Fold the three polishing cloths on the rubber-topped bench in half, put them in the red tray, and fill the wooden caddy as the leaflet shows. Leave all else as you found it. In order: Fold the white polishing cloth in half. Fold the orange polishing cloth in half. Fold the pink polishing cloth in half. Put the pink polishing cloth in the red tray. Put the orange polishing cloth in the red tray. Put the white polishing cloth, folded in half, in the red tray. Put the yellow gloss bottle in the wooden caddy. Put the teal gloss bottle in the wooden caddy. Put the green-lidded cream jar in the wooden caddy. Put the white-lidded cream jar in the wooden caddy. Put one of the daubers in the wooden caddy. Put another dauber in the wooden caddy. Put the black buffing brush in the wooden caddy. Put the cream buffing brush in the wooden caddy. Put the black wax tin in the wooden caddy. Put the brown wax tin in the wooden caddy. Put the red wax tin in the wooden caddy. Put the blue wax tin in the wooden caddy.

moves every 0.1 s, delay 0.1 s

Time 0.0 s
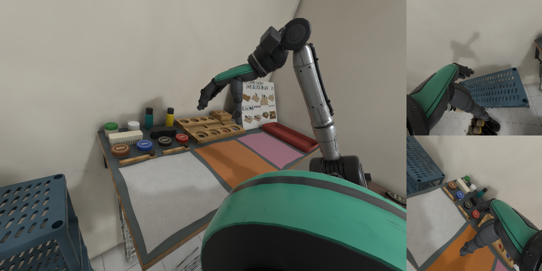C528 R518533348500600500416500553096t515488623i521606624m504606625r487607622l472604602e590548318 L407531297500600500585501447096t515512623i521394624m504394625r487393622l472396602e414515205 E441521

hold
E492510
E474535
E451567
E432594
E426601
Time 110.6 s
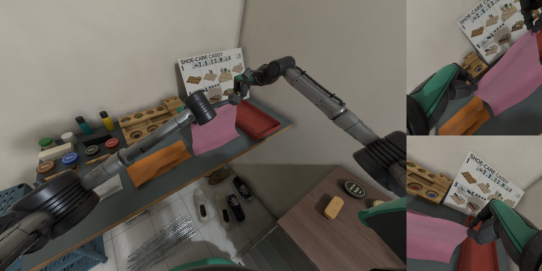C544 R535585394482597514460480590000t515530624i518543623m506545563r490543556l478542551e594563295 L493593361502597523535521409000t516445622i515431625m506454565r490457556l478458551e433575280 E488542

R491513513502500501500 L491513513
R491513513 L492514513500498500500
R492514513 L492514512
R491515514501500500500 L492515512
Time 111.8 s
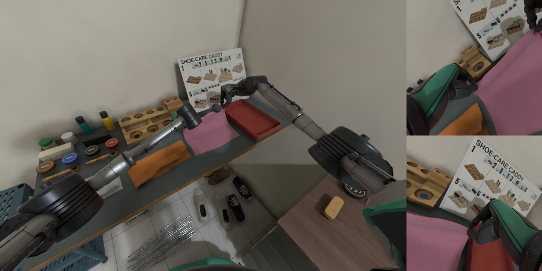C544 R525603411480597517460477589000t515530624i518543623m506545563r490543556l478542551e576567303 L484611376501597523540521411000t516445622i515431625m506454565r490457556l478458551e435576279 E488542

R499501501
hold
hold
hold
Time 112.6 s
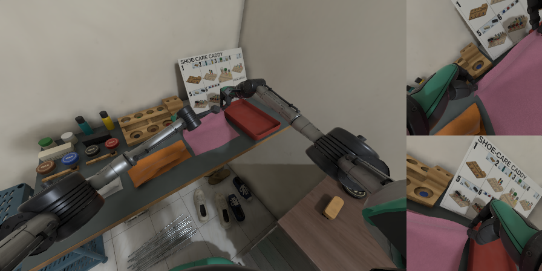C544 R526605409481597516459478588000t515530624i518543623m506545563r490543556l478542551e577568302 L484613376502597522541520411000t516445622i515431625m506454565r490457556l478458551e435576279 E488542

R510513485496497498500 L506506492498497499500
R509512485496497498500 L506506492497497499500
R508512486496497498500 L506506492497497499500
R508511487496497499500 L505506492497497499500
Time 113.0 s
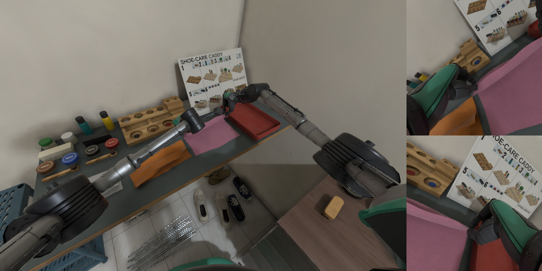C544 R529611403484598510455483588000t515530624i518543623m506545563r490543556l478542551e581570300 L486616373502598519545516412000t516445622i515431625m506454565r490457556l478458551e437578279 E488542

R508512487497498499500 L505506492498498499500
R508511487498498499500 L505506492498498499500
R508511487498498499500 L505506492498498499500
R508511488498498499500 L505506492498498499500
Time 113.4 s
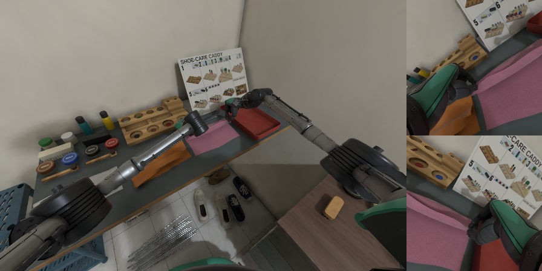C544 R532615398485599506452487587000t515530624i518543623m506545563r490543556l478542551e585571297 L488618370503599516548513413000t516445622i515431625m506454565r490457556l478458551e439579278 E488542

R507510488498498499500 L506506492499498499500
R507510489498498499500 L506506492499498499500
R507510489498498499500 L505507492498498499500
R506511489498498499500e508499495 L505507492
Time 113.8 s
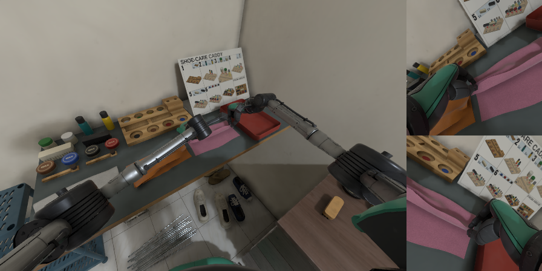C544 R535619394486599504450490586000t515530624i518543623m506545563r490543556l478542551e587572295 L490621367504599515550511414000t515445622i515431625m506454565r490457556l478458551e440580277 E488542

R506510490498498499500 L505507493498499499500
R506509491498498499500 L505506493498498499500
R504508492 L504505494
R503505494499499500500 L503504495
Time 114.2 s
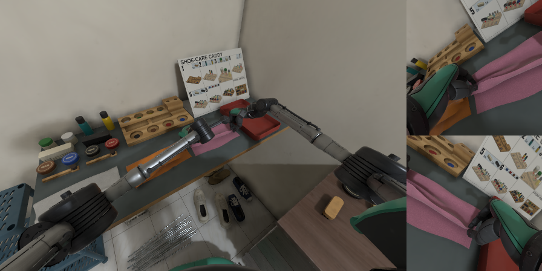C544 R537624389487599501447493585000t515530624i518543623m506545563r490543556l478542551e591573292 L492624364505599512553508415000t515445622i515431625m506454565r490457556l478458551e441582276 E488542

R502502497
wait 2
R500500499
R501500498t501513496i501495497m500500502r500499502l500499501 L500499499t501499499i502511497m500501500r500501502l500501501
R502500497t500500499i498516502m500499506r500498505l501498506 L501499498t500517503i501502500m500503505r500501503l501501503
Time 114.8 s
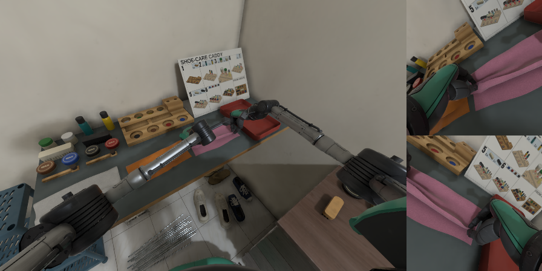C544 R538624389487599500447493585000t515530624i518543623m506545563r490543556l478542551e591573291 L493624363505599512553508415000t516445622i515431625m506454565r490457556l478458551e442582276 E488542

R502500497t500491500i497529502m500497509r500496507 Lt499533503i500496501m500501505r500502508l501502507
R501500497t500487501i497530502m500499508r500498507l501498507 Lt499531502i499493501m500501508r500502507
R501500497t500489501i498519501m500499504 L501499499t499523500
R502499497m500500502r500501503 L501499498r500501503l500500502
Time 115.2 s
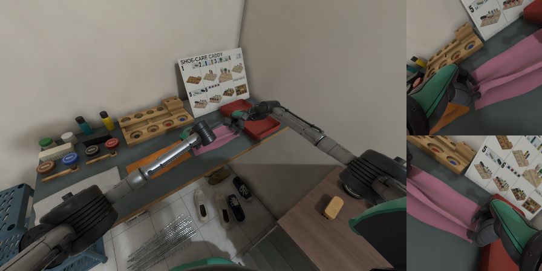C544 R539625387487599500447493585021t515521624i515572625m506543572r490540564l479539558e593573291 L493624363505599512553508415018t515475625i515427626m506456572r490459564l479461558e441582276 E488542

R502499496t500499500i500501500m500501502r500500502 L501499498t500504500m500500502r500500502
R502499496i500499500 L501500498l500500501
R502500496 L501499498
R502500497
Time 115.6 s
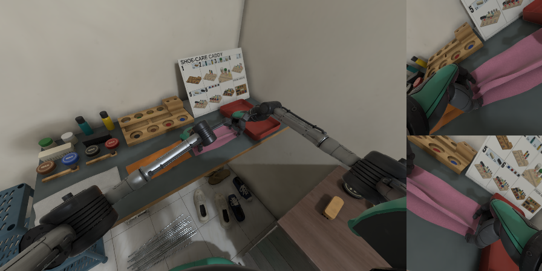C544 R539624386487599500447493585025t515519624i515575626m506544574r490540566l479539559e594573289 L493624362505599512553508415026t515481625i515425626m506457574r490460566l478461559e442583275 E488542

R502500497 L500499499
R502500497 L500500498
R502499497 L501500498
R501499497 L501499498
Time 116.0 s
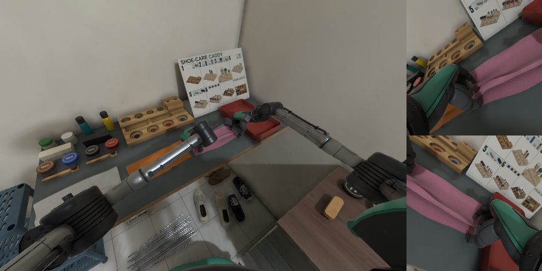C544 R540625385487599500447493585025t515519624i515574626m506544574r490540566l479539559e595573288 L494624361505599512553508415025t515481625i515425626m506457574r490460566l478461559e441583275 E488542

R501499498
hold
hold
hold
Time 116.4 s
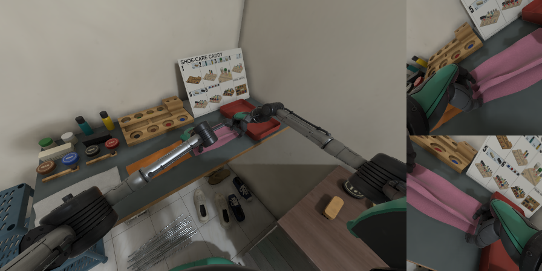C544 R541624384487599500447493585025t515519624i515574626m506544574r490540566l479539559e596572288 L494624361505599512553508415025t515481625i515425626m506457574r490460566l478461559e441583275 E488542

R500495499t500505500i500495500 L500495500t500498500i500503500
R500490500t500506499i500494499m500500499 L500490500t501493499i501507499m500500499r500500499
R499485501t500502500i500498500m499500500 L500485501t500497500i500503500m500499500r501500500
R499484502t500502500i500497500 L499484501t500496499i500504499r501500500e498493505
R497487504499500499500t501508498i501491498m500500498r500501498l500501499 L498487503499499499500t501490498i501510498m500500498r500500498l501500498e498493506
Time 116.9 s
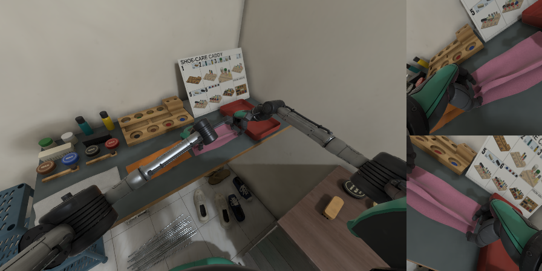C544 R541621384487599500447493585018t515524624i515570625m506544574r490540566l479539559e596572288 L494621361505599512553508415019t515477624i516430625m506457574r490460566l478461559e441582276 E488542

R495493508498500498500t500501500i500498500m501500500r500501500l500500501 L496493506497499498500t500499500i500502500m500501500r499500500l501500500
R489498517496500498500i500502500m500500501l500500501 L492498512496500497500t500493499i500507499m500500499r499500499l500500499
R484498527496500497500i499505501r500500501 L488498518496500497500t499504501i499495501m500500502r500500501l500500501
R480498532496500497500 L485499522496500497500l500500501e499485510
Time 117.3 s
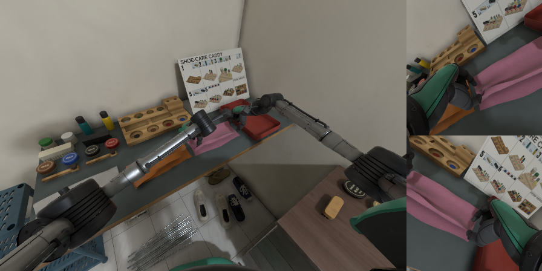C544 R538618389489599496447497585016t515525624i515568625m506543574r490541566l478539560e588570296 L492617364508599508553503415010t516471623i516436624m506457573r490460565l479461559e441579279 E488542

R479499533496500496500 L485499523496500497500m500500501e498480513
R482499528497500497500 L486500519496500498500e497479512
R487501520498500497500 L489501515497500498500e498483510
R492506514 L492506511t500501500e499487507
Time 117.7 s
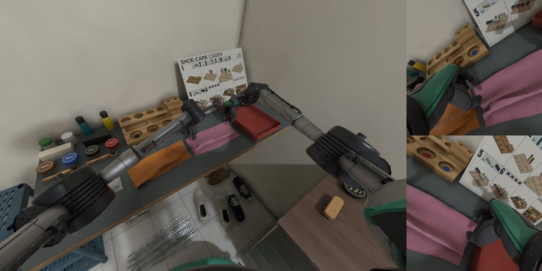C544 R530618400493599490446504584017t515524624i515569625m506544574r490541566l478539560e571565306 L487617372511599502553496416016t515475624i515431625m506457574r490460566l479461559e441571283 E488542

R494511510 L495511508e499490505
R496512506 L497512505e500493503
R498510503 L498510503500500500500e501496502
R500506501 L499506501
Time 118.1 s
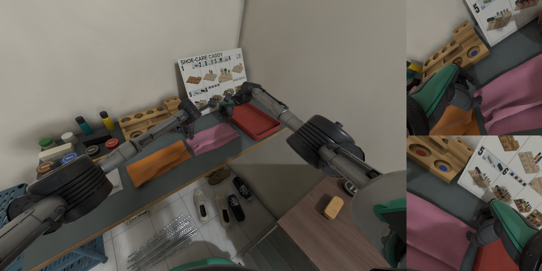C544 R528622404494599490447505584017t515524624i515569625m506544574r490541566l478539560e563563308 L484621376512599502553495416017t515476624i515431625m506457574r490460566l479461560e441568285 E488542

hold
hold
R500500500
hold
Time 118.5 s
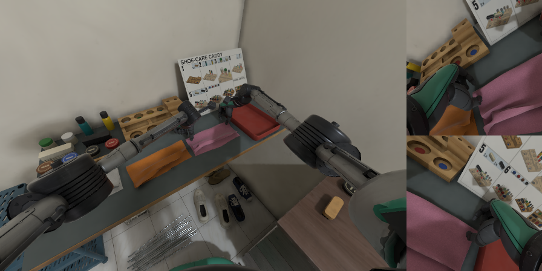C544 R528623404494599490447505584017t515524624i515569625m506544574r490541566l478539560e563563308 L484622376512599501553495416017t515476624i515431625m506457574r490460566l479461560e441568285 E488542

hold
hold
R501501498 L501501499
R503502496 L502502497
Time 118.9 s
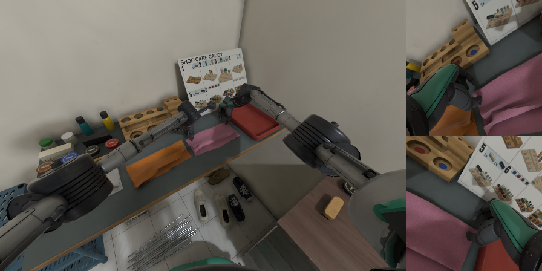C544 R528623404494599490447505584017t515524624i515569625m506544574r490541566l478539560e563563308 L484623376512599501553495416017t515476624i515431625m506457574r490460566l479461560e441568285 E488542

R504504494 L503503496
R503504493 L503504495
R502504495 L503505496
R501504497 L502505498
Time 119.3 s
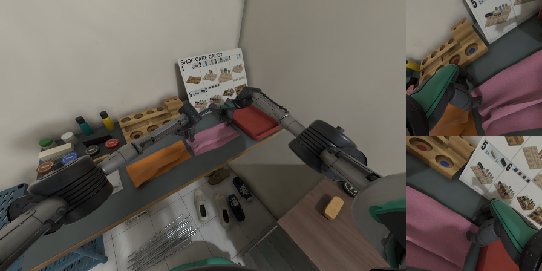C544 R529625402494599490447505585017t515524624i515569625m506544574r490541566l478539560e567566307 L485624374511599501553495416017t515476624i515431625m506457574r490460566l479461560e440569284 E488542

R500503499 L501504500
R500503499 L500504500e499497502
R500502500 L500503499e497496502
R500503500 L499502500e497496502
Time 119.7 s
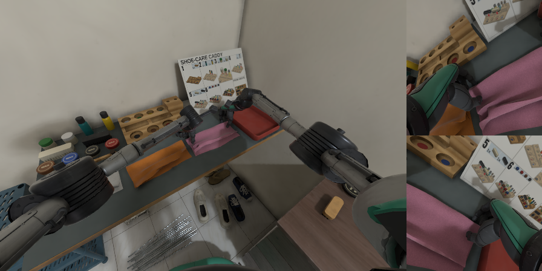C544 R529626402494599491447505585017t515524624i515569625m506544574r490541566l478539560e567566306 L486626374511599502553495415017t515476624i515431625m506457574r490460566l479461560e440568285 E488542

R500503500499500500500 Le499498501
hold
hold
Rt500503500i500499500 Lt500498500i499501500
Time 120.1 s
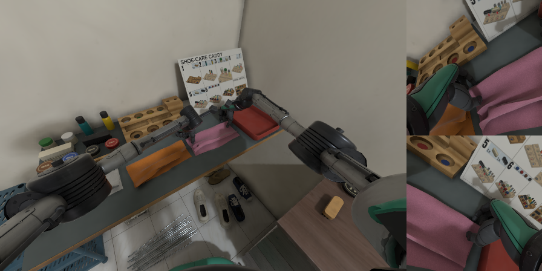C544 R529626402493599490447505584017t515524624i515568625m506544574r490541566l478539560e566566307 L486626374512599502553495415017t515476624i515431625m506457574r490460566l479461560e440568285 E488542

Rt500505500i500496500 Lt500496500i500504500
hold
Rt500504500 Lt500496500i500504500
Rt500504500i500495500 Lt500496500i500505500
Rt500504500 Lt500496500i500505500
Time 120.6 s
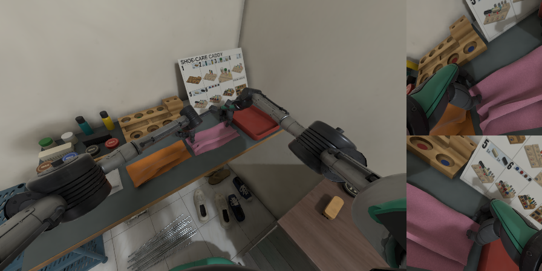C544 R529626402493599490447505585012t515529624i515567625m506543574r490541566l478539560e567566307 L486626374512599502553495415012t515472624i515433626m506457574r490460566l479461560e440568285 E488542

Rt500504500i500495500 Lt500496500i500506500
Rt500504500i501493500 Lt500496500i501507500
Rt500504500i501492499 Lt500496500i501507499
Rt500504500i501491499 Lt500496500i501509499
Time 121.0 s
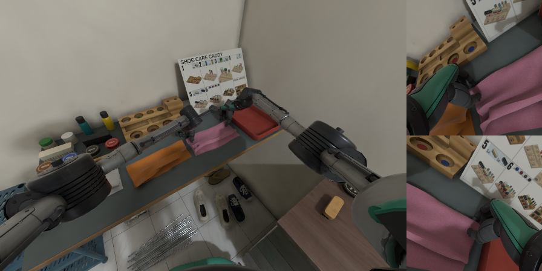C544 R529625402493599491447504585007t515533624i515566626m506543574r490541566l478539560e567566307 L486625375512599502553496416007t515468624i515436626m506457574r490460566l479461560e440568285 E488542

Rt500504500i501490499 L501502499t500496500i501508499
Rt500504500 Lt500495500
Rt500505500i501492499 Lt500495500i501507500
Rt500505500i502491499 Lt500494499i501507499
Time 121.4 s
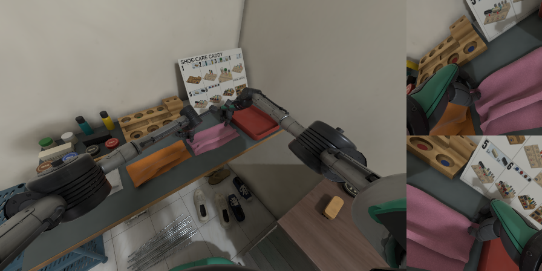C544 R529625402493599491447504585000t515537625i515560627m506544574r490541566l478539560e566566307 L486625374512599502553495416000t515465625i516442626m506457574r490460566l479461560e440568285 E488542

Rt500506500i502490499 Lt500493499i501508498
Rt500508499i502489497 Lt500493500i500503499
Rt500506498 Lt500497499i501505498
Rt501512496i502487496m500500498r500500498l501500498 Lt501491496i502513496m500500499r500500499l500500499
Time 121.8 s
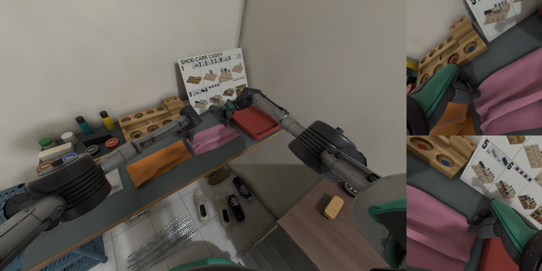C544 R529625402493599490447505584000t515539626i517555626m506544574r490541566l478539560e566566307 L486625375512599502553495416000t515461626i516442627m506457574r490460566l479461560e440568285 E488542

Rt502518493i503480493m500500497r500500497l501500497 Lt501485494i503520494m500500497r500500497l500500497
Rt502520492i503478491 Lt502481493i504523492l501500497
Rt502521492m500500497r500500497l501500497 Lt502482493m500500497r500500497
Rm501500497r500500497 Li504520492m500500497r500500497l501499498
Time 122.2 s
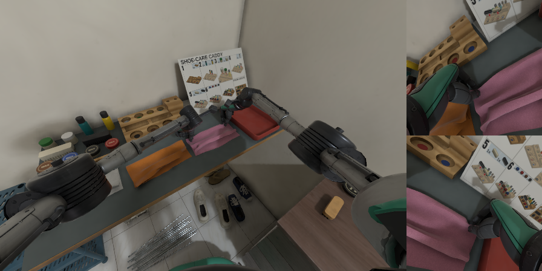C544 R529625402493599490447505584000t515539625i517553626m506544572r490541563l479539557e566566307 L486625374512599502553495416000t515461625i516447626m506457571r490460563l479461557e440568285 E488542

Rm501500497l501500497 Lt502481493m500500497l501500498
Rm500500497r500500497 Lm500500497r500500497l500500498
Rm500500497l500500498 Lm500500497r500500497l500500498
Rm500500497r500501497l500500498 Lm500500497l500500498
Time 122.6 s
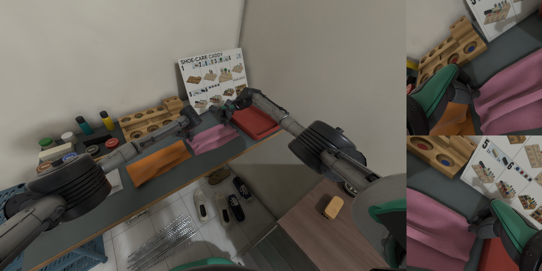C544 R529625402493599490447505584000t515540625i517554626m506544568r490540560l480539554e566566307 L486626374512599502553495416000t515461625i516448626m506457568r490460560l479460554e440568285 E488542

Rm500500497l500501498 Lm500500497r500499497l500499498
Rm500500497r500501498 Lm500500497l500499498
Rm500501498l500501499 Lm500499498
Rm500501498r499501499l500501499 Lr499499499l500499499
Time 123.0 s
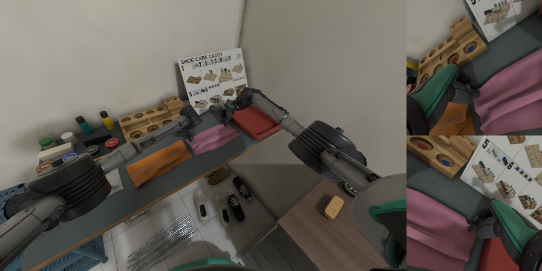C544 R529625402493599490447505584000t515540625i517554626m506544564r490541557l479540552e566566307 L486626374512599502553495416000t515461625i516448626m506456564r490459557l479460552e440568285 E488542

R501502499500500500500m500501499 L501500499m500499499
R502499498501500500500l500501499 L501498499501500501500r499498499
R502495498502500501500r500501499 L501493498502500501500
R502490497503500502500l500501500 L502487498503500502500
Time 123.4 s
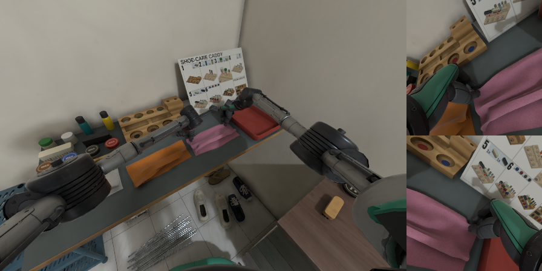C544 R530625401493599491447504584000t515540625i517554626m506545563r490542556l478541551e569567305 L486625374511599503553497415000t515461625i516448626m506455563r490458556l478459551e439568285 E488542

R501484497504500503500 L502483497504500502500
R502481496504500503500 L502481496504500503500
R502481496504500503500 L502480496504500503500
R502480495504500503500 L503479496504500503500
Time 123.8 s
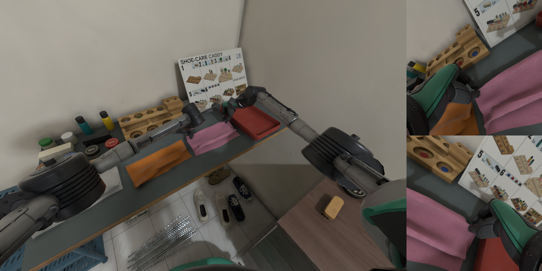C544 R530618401490599497447497585000t515540625i517554626m506545563r490543556l478542551e576568303 L486617373507599508553503416000t515461625i516448626m506455563r490457556l478459551e437567285 E488542

R503479495504500503500 L503478496505500503500
R503476494505500504500 L503477495506500504500e493492502
R503475493506500505500 L504475494506500504500
R504474492507500505500 L504473493506500504500
